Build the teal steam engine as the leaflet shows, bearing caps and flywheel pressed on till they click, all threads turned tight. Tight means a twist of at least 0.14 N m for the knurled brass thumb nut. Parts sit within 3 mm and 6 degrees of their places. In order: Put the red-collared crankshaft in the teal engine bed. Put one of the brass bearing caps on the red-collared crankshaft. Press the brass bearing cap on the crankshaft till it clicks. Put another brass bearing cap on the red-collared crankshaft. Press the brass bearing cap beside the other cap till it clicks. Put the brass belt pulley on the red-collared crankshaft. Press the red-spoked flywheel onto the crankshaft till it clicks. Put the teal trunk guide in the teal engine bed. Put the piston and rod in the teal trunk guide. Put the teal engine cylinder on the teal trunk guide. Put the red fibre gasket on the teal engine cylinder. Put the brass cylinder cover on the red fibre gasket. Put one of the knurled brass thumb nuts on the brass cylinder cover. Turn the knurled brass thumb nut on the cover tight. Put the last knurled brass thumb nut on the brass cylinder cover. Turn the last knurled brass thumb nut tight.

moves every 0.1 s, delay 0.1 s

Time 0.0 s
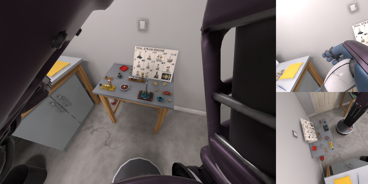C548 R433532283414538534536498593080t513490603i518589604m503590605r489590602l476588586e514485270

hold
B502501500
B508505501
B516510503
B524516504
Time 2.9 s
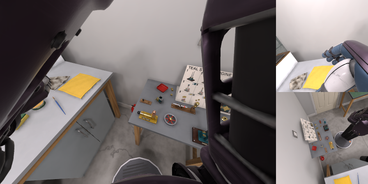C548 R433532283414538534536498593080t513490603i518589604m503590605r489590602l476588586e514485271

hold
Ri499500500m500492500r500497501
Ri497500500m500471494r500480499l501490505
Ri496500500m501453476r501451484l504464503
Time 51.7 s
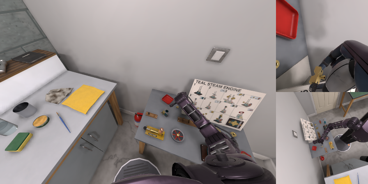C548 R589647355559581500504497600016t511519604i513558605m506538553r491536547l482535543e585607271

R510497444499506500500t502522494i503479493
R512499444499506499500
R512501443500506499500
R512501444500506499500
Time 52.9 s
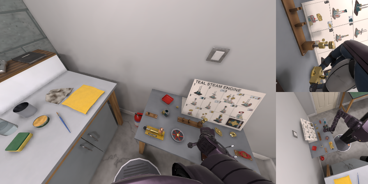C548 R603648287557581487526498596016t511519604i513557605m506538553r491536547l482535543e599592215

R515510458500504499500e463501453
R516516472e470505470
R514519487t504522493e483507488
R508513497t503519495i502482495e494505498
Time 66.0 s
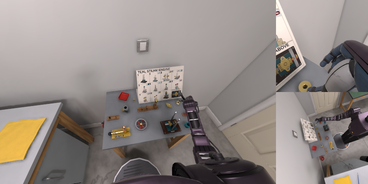C548 R592653364483582554592493539027t513512604i513567605m505537562r492534555l482533550e570619264

R502533518507505506500
R500519509504503504500
R500507502502501501500
hold
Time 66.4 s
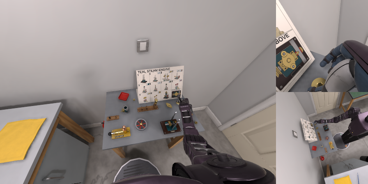C548 R593667372479575563595499532027t513512604i513567605m505537562r492534555l482533550e563618273

hold
R499500499
hold
hold
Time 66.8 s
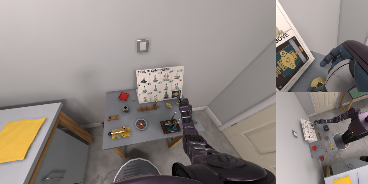C548 R593667372480574564595498532027t513512604i513567605m505537562r492534555l482533550e563618274

R499500498
hold
hold
R499499499
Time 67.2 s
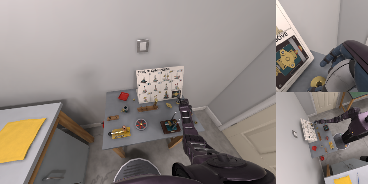C548 R593667372480574564595498532027t513512604i513567605m505537562r492534555l482533550e563619273

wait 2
R499506499
R500513499
R500517499
R500515499
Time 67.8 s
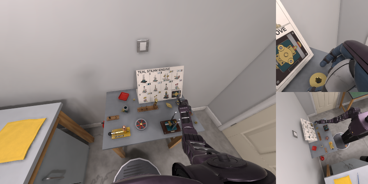C548 R593671372480574564595498532027t513512604i513567605m505537562r492534555l482533550e562618274

R499510498
hold
R499500499
Rt499505500i499495500
hold
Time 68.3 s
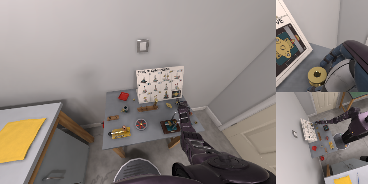C548 R593674372480574564595498532027t514512604i513567605m505537562r492534555l482533550e561618276

R500500500500500500500i500495500
Rt499504500i500495500
Rt499504500i500495500
Rt499504500i500495500
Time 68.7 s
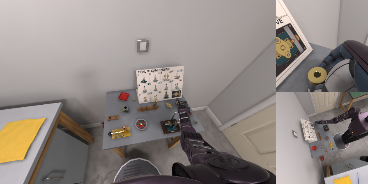C548 R593674372479574564595499532020t514516605i513561605m505537562r492534555l482533550e561618277

Rt499505500i500495500
Rt499504499i501496499
Rt499511498i501490498m500500498r500500498l500500498
Rt500516496i502485496m500500497
R499498499t500514497i502488497r500500497
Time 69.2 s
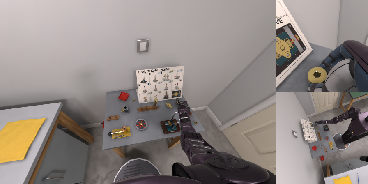C548 R594675372479574564595499532016t514518605i513557605m505537561r492534555l482533549e561618277

R499492499t500515496i502486496m500500497l501500498
R499485500t499509498i501492498r500500498
R499481500t500507498i500493498m500500497r500500498l501500498e509501491
R499481499r500500498l500500498
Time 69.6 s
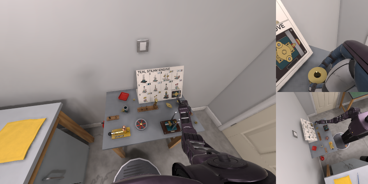C548 R593671372479574564595499532016t513518604i513557605m506537558r492534552l483533547e562618275

R499487499t501509498i501491497m500500497r500500498
Rt502512498i502490497r500500498l500500498
Rt502513498i502488497m500500498r500500498
Rt502515497i502486497m500500498l500501498
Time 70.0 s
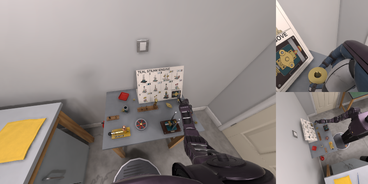C548 R593667371479574564595499532016t513518604i513557605m506537555r492534549l482533545e564619272

Rt502517496i502485496m500501498r499501499
Ri503483495
Rr500501499l500501499
R500498500r500501499
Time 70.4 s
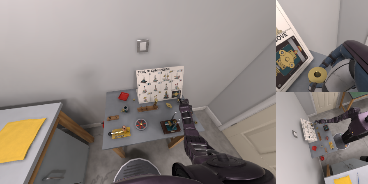C548 R593667371479574564595499532016t514519604i513557605m506538553r491534548l482534543e564619272

hold
hold
hold
R500491495499498497500
R501482489497496493500
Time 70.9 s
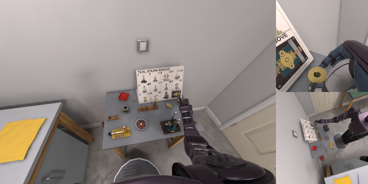C548 R593667372479574564595499532016t514519604i514557605m506538553r492535547l482535543e564618272

R501472483495494488500
R500467479494492485500
R500464477494491483500
R500464477494491483500
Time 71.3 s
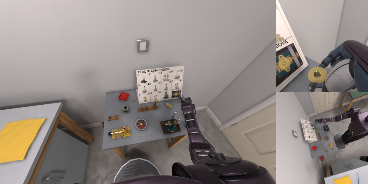C548 R594657366486581558591487540016t514519604i514557605m506538553r492535547l482535543e569620264

R497465478494491483500
R493468479493491483500e523490481
R484475482493491483500t503517496r500501500e517492485
R475481485494491483500e509496490
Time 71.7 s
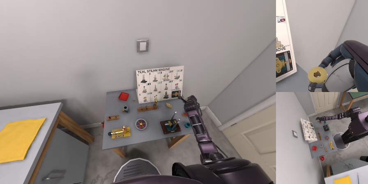C548 R594644356500587549580471552016t514519604i514557605m506538553r492535547l482535543e578618254

R466488487494491484500
R461491489493491483500
R457493489493491483500
R457494489494491483500e485509501
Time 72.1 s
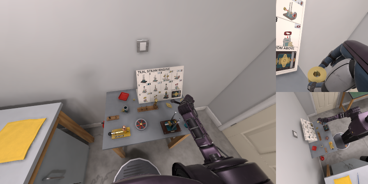C548 R582638351515589542564459565016t515519605i514557605m506538553r492536547l482535543e579618252

R458495488494491484500e475514498
R460497487493491484500e468517494
R464502484493491484500e466516487
R468509479494491483500e467514479
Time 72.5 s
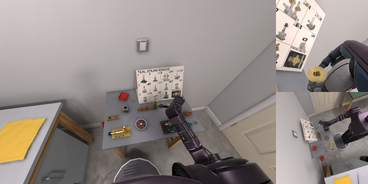C548 R566636346531588537545452576016t515519605i514557605m506538553r492536547l482535543e570623251

R473516475494492483500e470511471
R475520472494491483500e473508467
R477523470493491483500e482504468
R477523470493491483500t500514497i501486496
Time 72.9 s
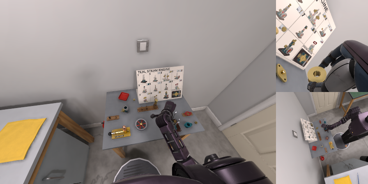C548 R555641336547582534524451584016t516519605i514557605m506538553r492536547l482535543e557628240

R478523470494491483500t499508498i500491497
R478523471494491484500t499506498i500493498
R478524470493492484500
R479524471494492484500t500508499i501494499l500500501
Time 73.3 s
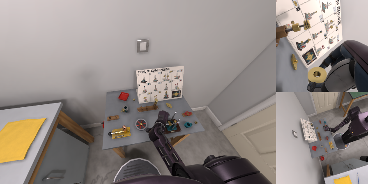C548 R547650324561572534501456590017t515518604i512557605m506538553r492536547l482535543e555627230

R491524480495494488500m500500501
R503523489497496493500
R506515496498498497500i501492498
Ri501493498
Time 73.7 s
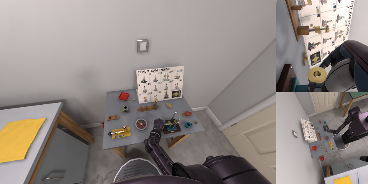C548 R543660316569563535486464592017t515518605i512558605m506538553r492536547l482535543e555626224

R499501500
Rt499508498
hold
hold
